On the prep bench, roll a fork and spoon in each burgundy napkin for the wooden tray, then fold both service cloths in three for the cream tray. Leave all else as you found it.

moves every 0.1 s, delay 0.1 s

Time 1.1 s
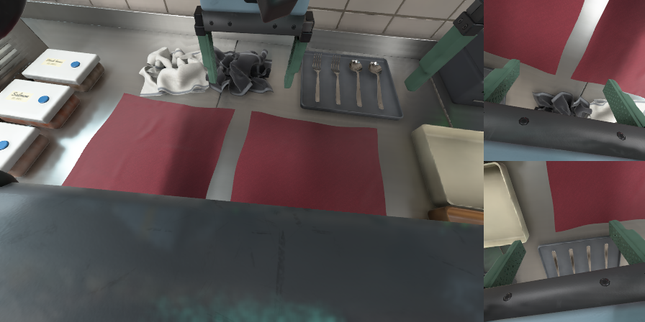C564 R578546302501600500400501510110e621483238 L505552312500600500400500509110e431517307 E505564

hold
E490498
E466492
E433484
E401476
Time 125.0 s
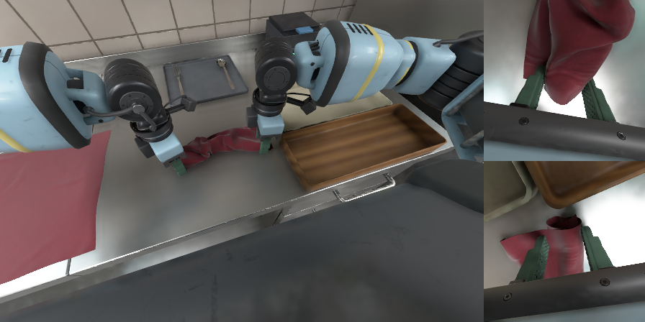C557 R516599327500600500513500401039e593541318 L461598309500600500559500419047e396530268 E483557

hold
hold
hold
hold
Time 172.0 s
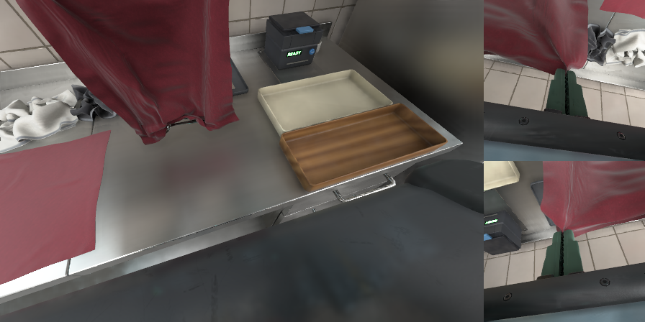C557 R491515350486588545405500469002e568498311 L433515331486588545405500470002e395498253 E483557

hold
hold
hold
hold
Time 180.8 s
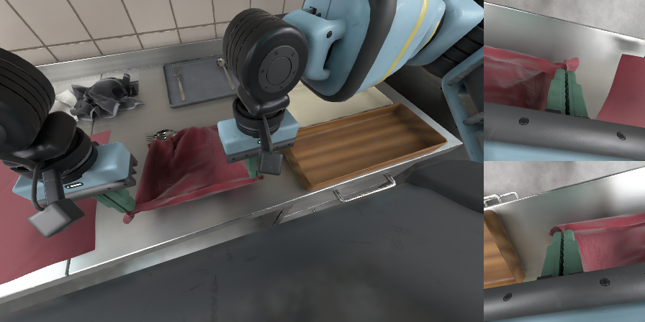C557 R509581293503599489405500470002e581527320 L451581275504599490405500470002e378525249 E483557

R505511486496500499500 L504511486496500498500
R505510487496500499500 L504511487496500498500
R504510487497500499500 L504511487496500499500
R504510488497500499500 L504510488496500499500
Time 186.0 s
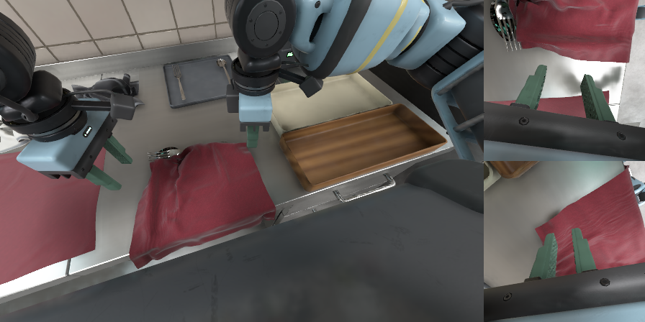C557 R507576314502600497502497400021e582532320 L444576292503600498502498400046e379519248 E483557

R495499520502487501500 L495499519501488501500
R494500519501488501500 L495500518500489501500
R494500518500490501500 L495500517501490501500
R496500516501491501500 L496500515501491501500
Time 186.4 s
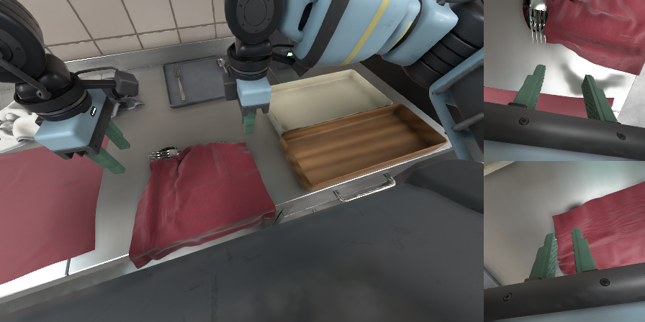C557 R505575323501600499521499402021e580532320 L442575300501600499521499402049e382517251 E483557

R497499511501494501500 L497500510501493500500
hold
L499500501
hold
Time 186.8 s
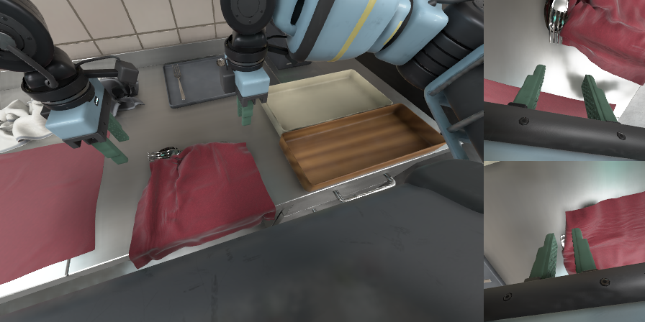C557 R504575328500600499530499405021e579533321 L440575305500600500531500405049e383518252 E483557

hold
R500503499 L501501501
R499506498500501500504 L502504503501500501497
R498510496 L503506504502500501500
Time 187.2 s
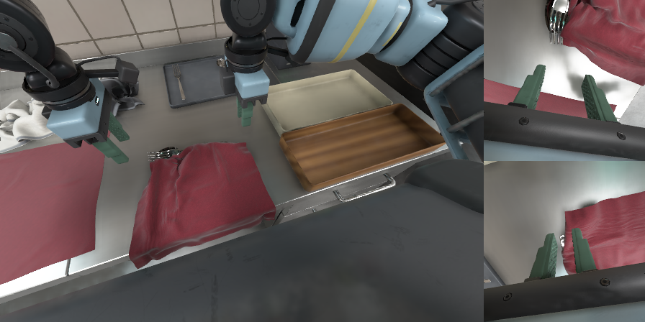C557 R504576328500600500530500405021e579533321 L440576305500600501530501405049e383518253 E483557

R497512495500502500508 L503507505502500501500
R496513495500503500500 L503507506503500501500
R496513495500503500504 L503508506503500501496
R497514495500502500500 L503510505503500501500
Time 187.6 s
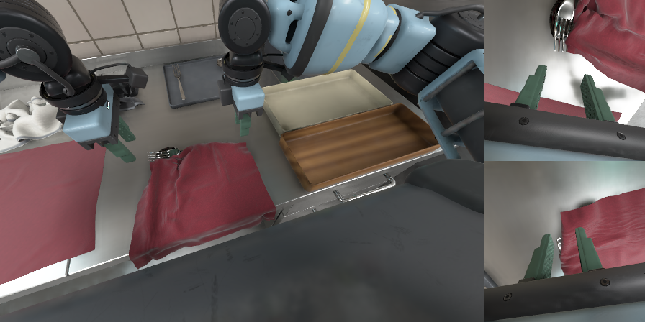C557 R502581326500600500526500404034e578536321 L442579308498600504530505405042e384519254 E483557

R498514496500503500504 L503511505504500501500
R498514496500503500500 L503511506504500501500
R497514497500503500500 L503510505504500501496e502499502
R498515498500503500500 L502511503503500501500
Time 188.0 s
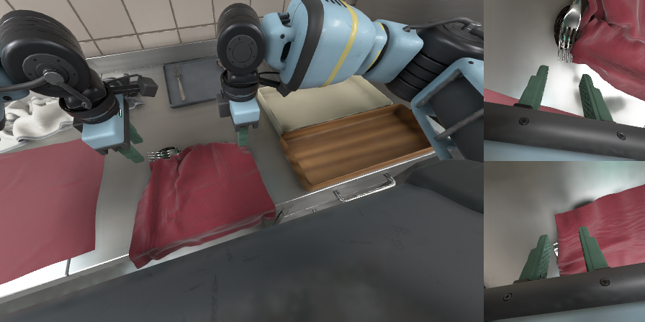C557 R501588324500600500522500403038e578539321 L443584310497599510530510405038e385520256 E483557

R500514499500502500500 L501511502503500501500
R500513500 L501511502
R500512500500501500503 L501511502
R500511500 L501511501
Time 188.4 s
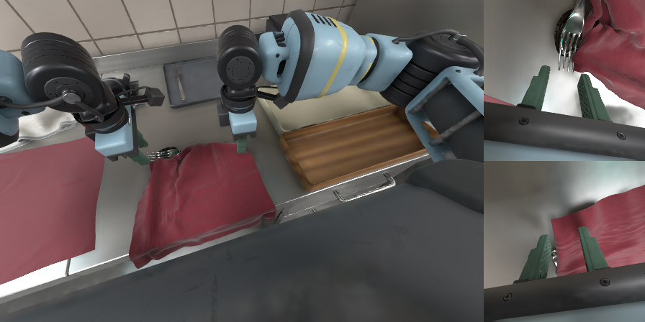C557 R501594323500600500520500402038e577542321 L444589311496599513530514406038e386521257 E483557

R500509500e501501500 L500510500
R500508500 L500508500
R500507500 L500507500
R500506500 L500505501
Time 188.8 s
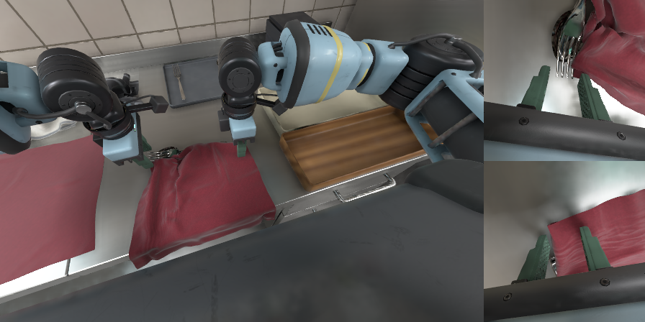C557 R501597323500600500519500402041e578543321 L444592311496599513530514406038e386523258 E483557

hold
hold
R500502500500500500494 L500500500500500500496
L501501500
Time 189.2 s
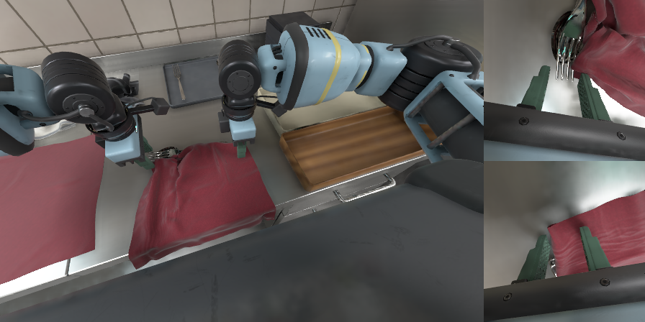C557 R501598323500600500519500402041e578544321 L444594311496599513530514406038e386524258 E483557

R500502501500500501490 L502502500500500500494
L502502500
R500502501
hold
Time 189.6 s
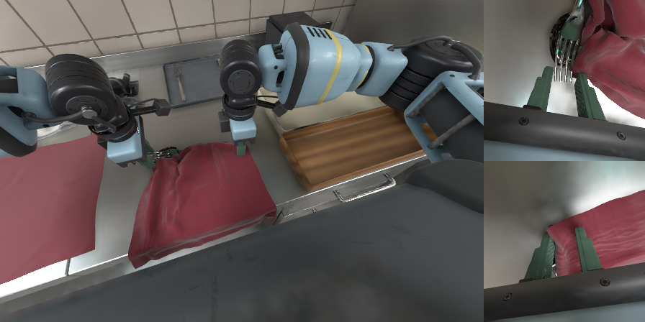C557 R501598324500600500519500402029e578544321 L444594311496599513530514406030e386524258 E483557

R499502501500500500494 L500500500500500500496
hold
hold
hold
R500502501500500500494 L499500501500500500496
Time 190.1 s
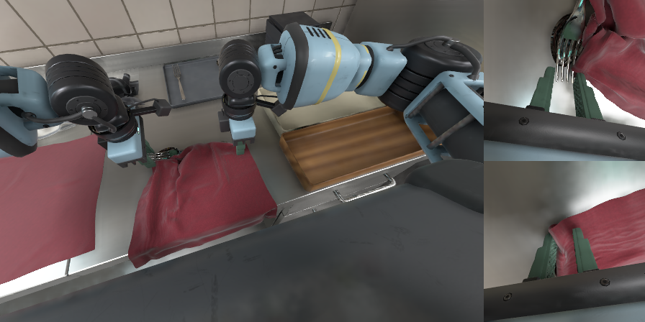C557 R501598324500600499519499402023e578544321 L445594311496599513530514406026e386524258 E483557

hold
L500500500
hold
hold
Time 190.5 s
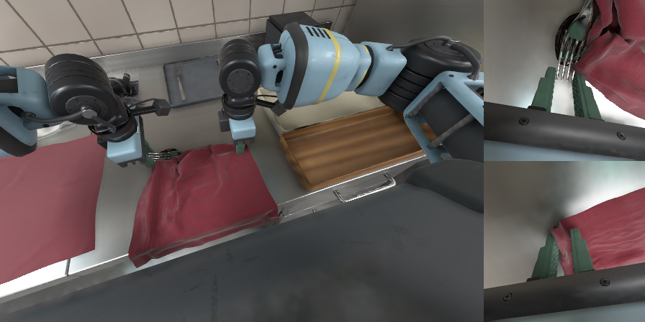C557 R501598324500600499519499402018e578544321 L444594311496599513530514406024e386524258 E483557

R500502501501500500494 L500500501500500500493
hold
R500502501500500500500
R500502501500500500496 L500500500500500500490
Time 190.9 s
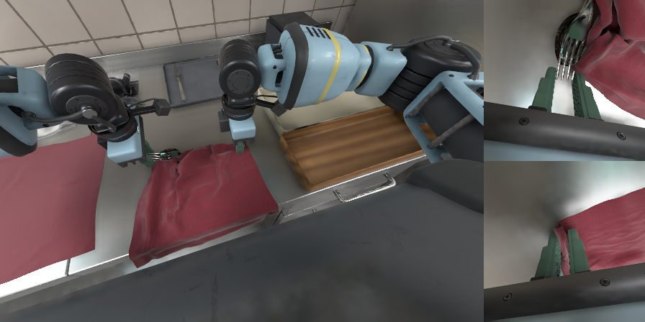C557 R501598324500600500519500402012e578544321 L444594311496599513530514406023e386524258 E483557

hold
R500502501500500500495
hold
R499502501
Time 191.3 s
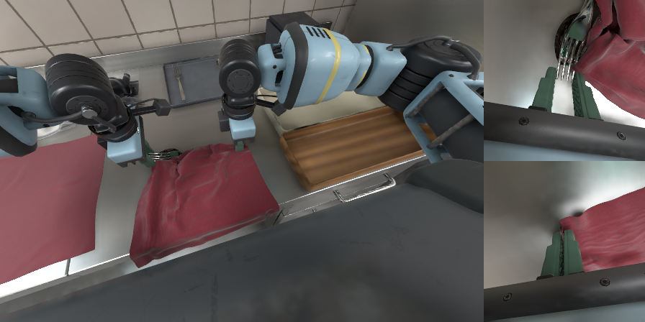C557 R501598324500600500519500402003e578544321 L444594311496599513530514406023e386524258 E483557

hold
hold
hold
hold
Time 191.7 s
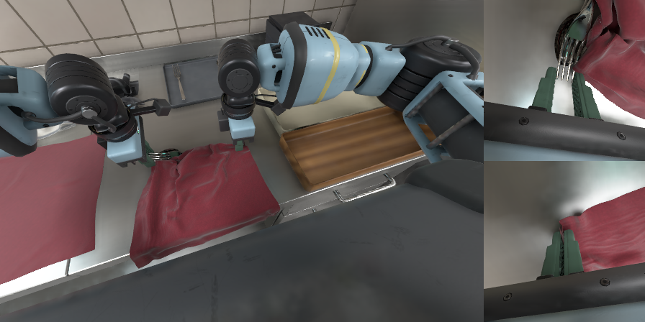C557 R500598324500600500519500402003e577544321 L444594311496599513530514406023e386524258 E483557

hold
hold
hold
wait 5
R500501501 L500501501
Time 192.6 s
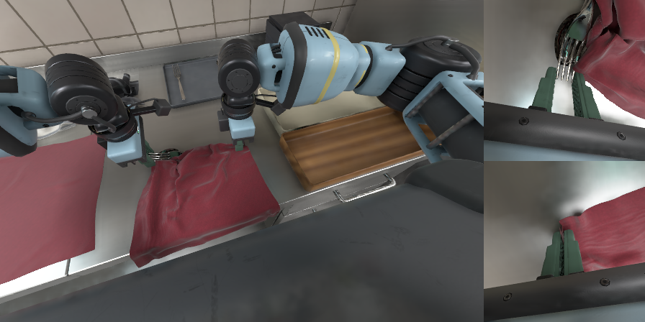C557 R500598324500600500519500402003e577544321 L444594311496599513530514406023e386524258 E483557

R500500502 L499500504
R499498504 L497500507
R498497506 L497500510
R498497506 L497500512
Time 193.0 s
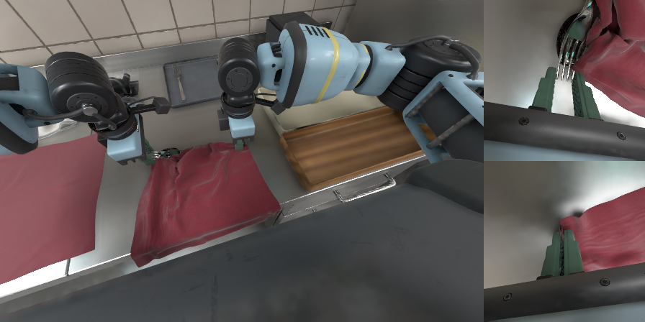C557 R500598325500600500519500402003e577544321 L444594313496599513530514406023e386525259 E483557

R498498508 L496500513
R497499510 L495500514
R496500512 L495500515
R495500514 L495500516
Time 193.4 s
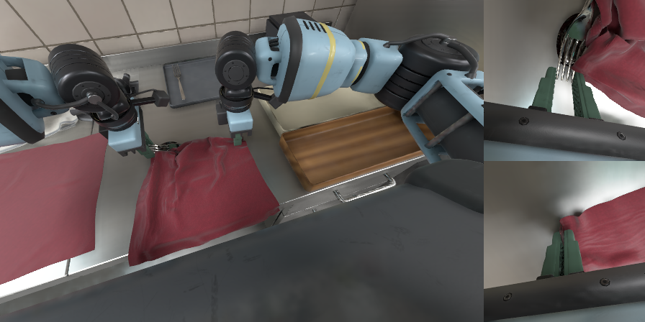C557 R499597328500600500519500402003e576544321 L442594318496599513530514406023e388526260 E483557

R495500515 L495500517
R494500517 L495500517
R494500518 L495500516
R494500519 L495500515e506499505
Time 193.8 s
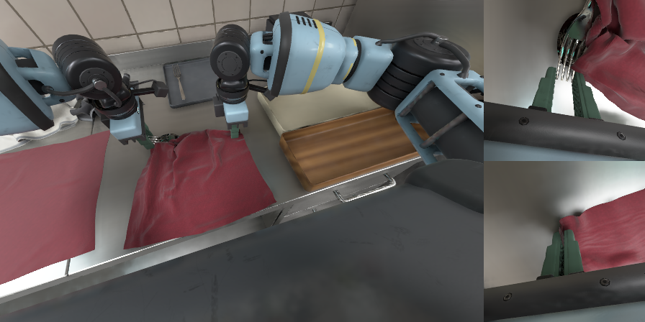C557 R497597335500600499519499402003e573544322 L440594326496599513530514406023e390527263 E483557

R494500520 L495500515e506498505
R493500520 L495500515
R493500519e489496500 L495500514
R493499519 L496500512500500500500
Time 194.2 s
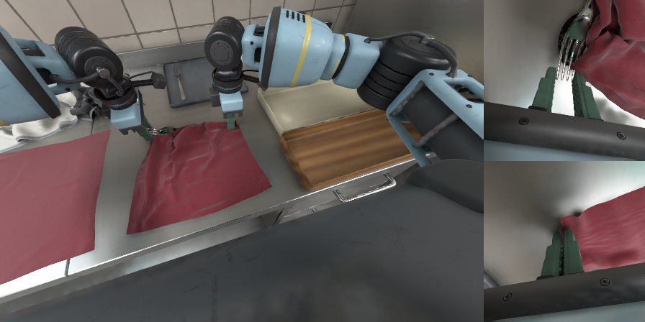C557 R494597344500600499519499402003e568544322 L438594333496599513530514406023e393527265 E483557

R494500517 L497500510
R496501513 L497500508
R498500508 L497500505
L496500501
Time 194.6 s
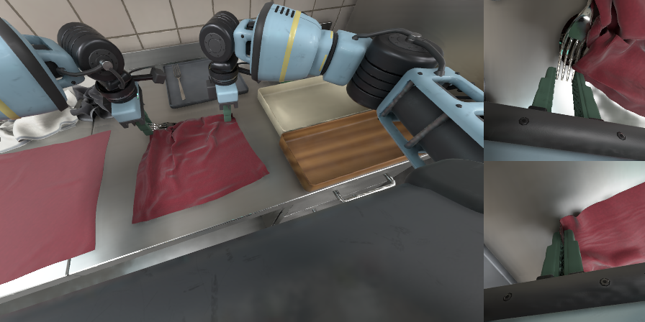C557 R492597351500600499519499402003e563543322 L436594338496599513530514406023e395528267 E483557

L494500498
L493500497
L493500498
L492500498
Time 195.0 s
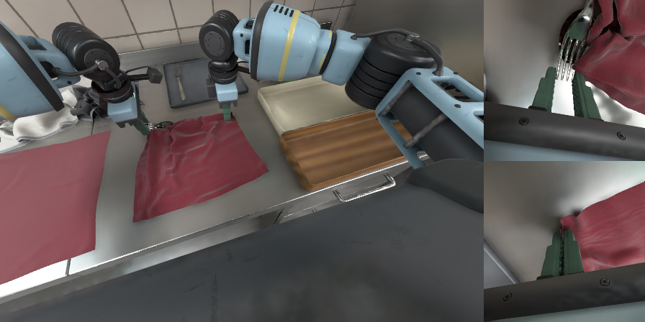C557 R492597352500600500519500402003e562543322 L434594337496599514530514406023e394528266 E483557

L492500497
L492500497
L492500498
L492500498
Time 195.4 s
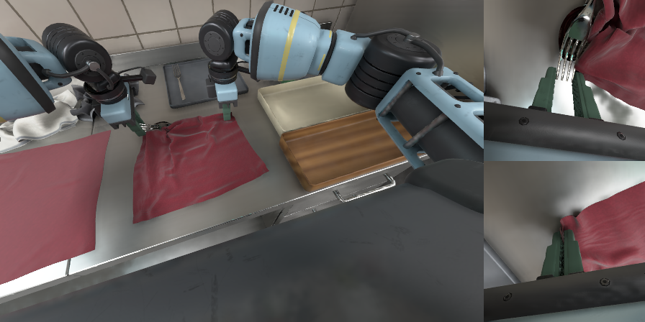C557 R491597352499600500519500402003e562543322 L431594336496599514530514406023e392528264 E483557

L492501497
L492501497
hold
L493500499
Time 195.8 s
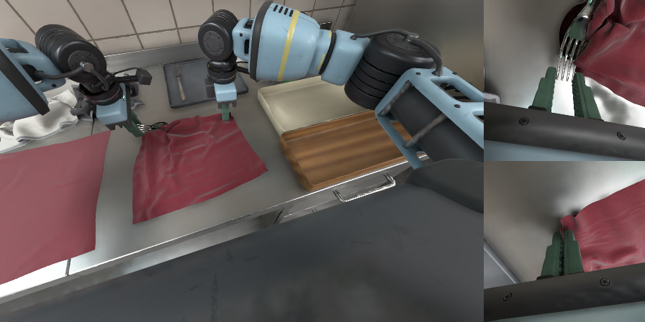C557 R491597352499600499520500402003e562543322 L429594336497599514530514406023e390528263 E483557

L494500499
hold
hold
hold
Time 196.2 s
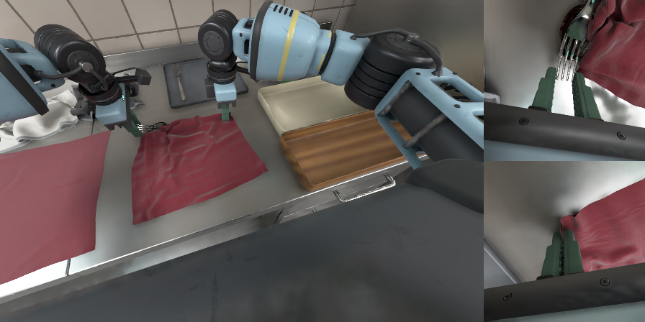C557 R490597351498600499520500402003e562543322 L429594336497599514530514406023e390528263 E483557

hold
hold
hold
hold
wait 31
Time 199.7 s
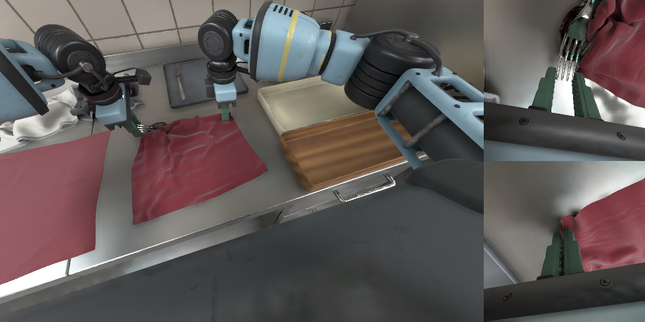C557 R490597351498600499520500402003e562543322 L429594336497599514530514406023e390528263 E483557

hold
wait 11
L494500498494500500500
L494500497489500498500
L494501498490500498500
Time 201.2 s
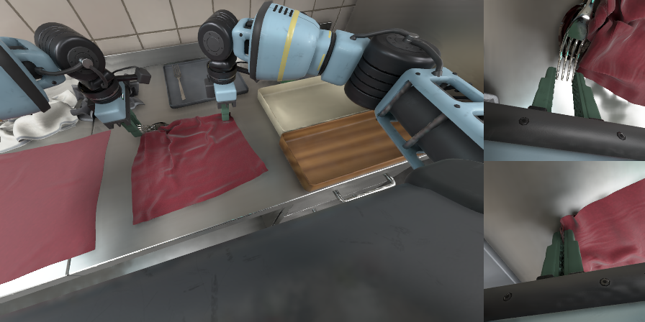C557 R490597351498600499520500402003e562543322 L429594336499600508530508405023e391529264 E483557

L494501498494500499500
L495500499499501501500
L499500500503501502500
L499500501508500503500
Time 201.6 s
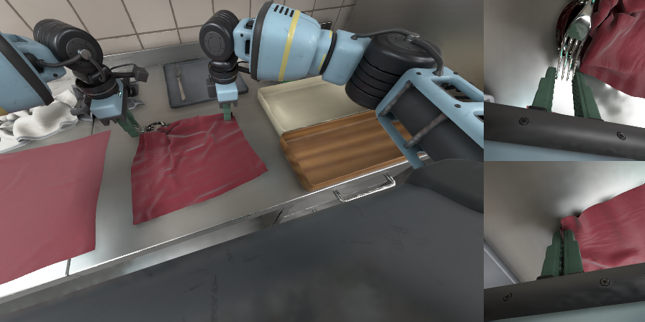C557 R492597352500600500519500402002e563543322 L427594335500600502530502405023e393530265 E483557

L498500501511499504500
L498500501512499504500
L499500501512500504500
L500500500509500503500
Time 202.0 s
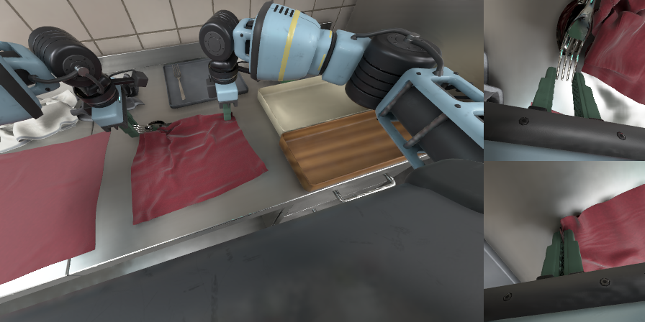C557 R492597352500600500519500402002e563543322 L427594335494598519530520407023e389528262 E483557

L499500500505500502500
L499500500500500500500
L499500500496500498500
L499501499492500497500
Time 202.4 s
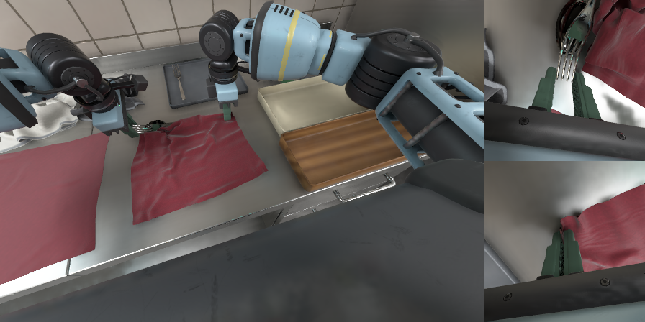C557 R492597352500600500519500402002e562543322 L426594335492597525529526408023e387528259 E483557

L500501499490500497500
L500500499493500498500
L500500500
hold
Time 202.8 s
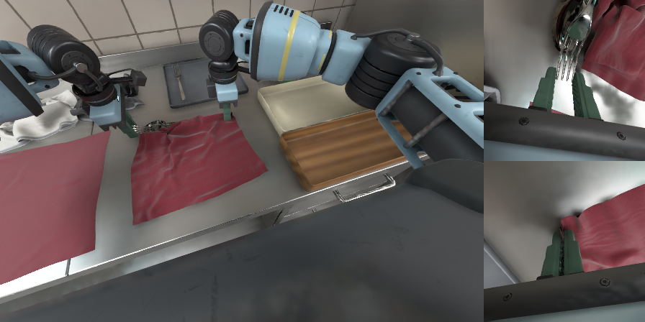C557 R492597352500600500519500402002e562543322 L426594335496599513530513406023e389529262 E483557

hold
hold
L500500499495500498500
L500500499490500497500
L500500499491501497500
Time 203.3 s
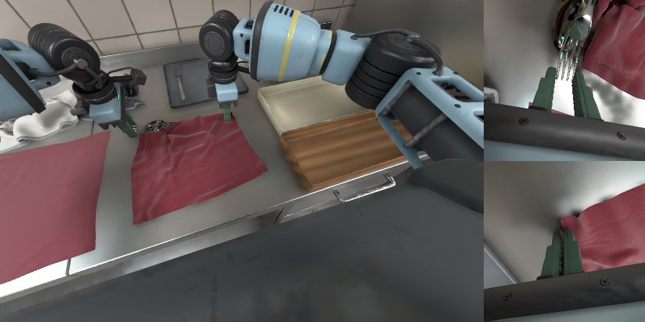C557 R492597352500600500519500402002e563543322 L426594335498600508530508405023e390529263 E483557

L500500499494501498500
L499500499499500500500
L499500500504500501500
L499499501508500502500e492494492
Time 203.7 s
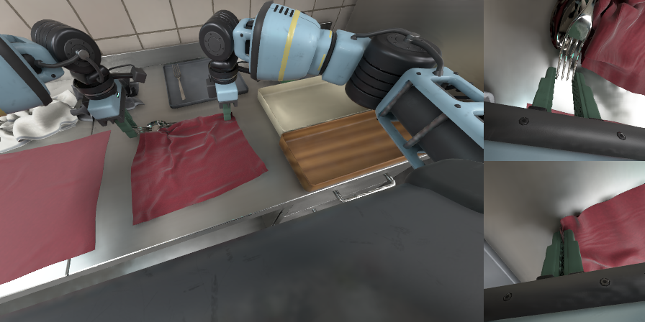C557 R492597352500600500519500402002e563543322 L426594335499600502530502405023e392530265 E483557

L498499501511499503500
L499500500512500504500
L499500501512500504500
L499500501509500503500
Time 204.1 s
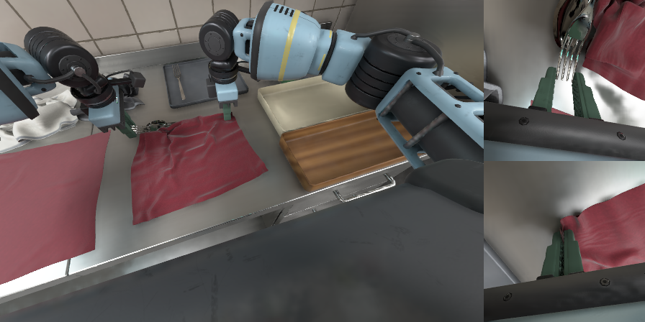C557 R492597352500600500519500402002e563543322 L425594335494598518529519406023e388528261 E483557

L499499500506500501500
L499499500501500500500
L499500500496500499500
L500501499492500498500
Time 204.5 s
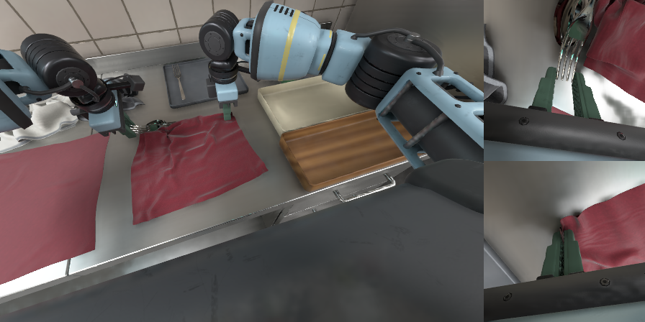C557 R492597352500600500519500402002e563543322 L425594335493597524529525408023e386527258 E483557

L499501498490500497500
L500500499493500498500
hold
hold
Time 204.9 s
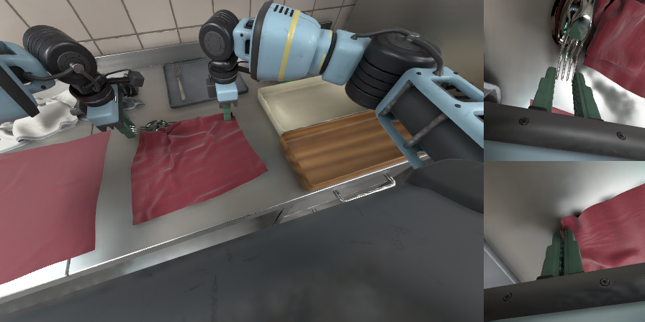C557 R492597352500600500519500402002e563543322 L425594334496599513530514406023e388528261 E483557

hold
hold
hold
hold
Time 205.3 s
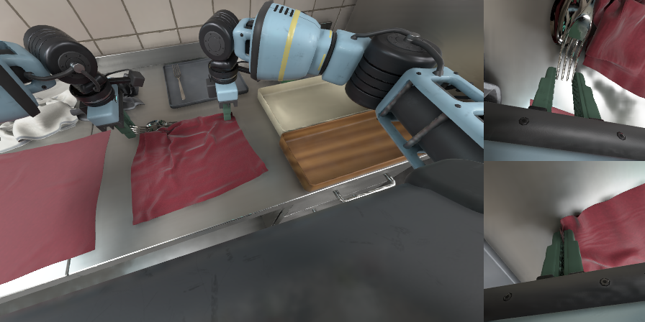C557 R492597352500600500519500402002e563543322 L425594334495599513530514406023e388528261 E483557

hold
hold
L497500499497500499500
L495500498494500498500
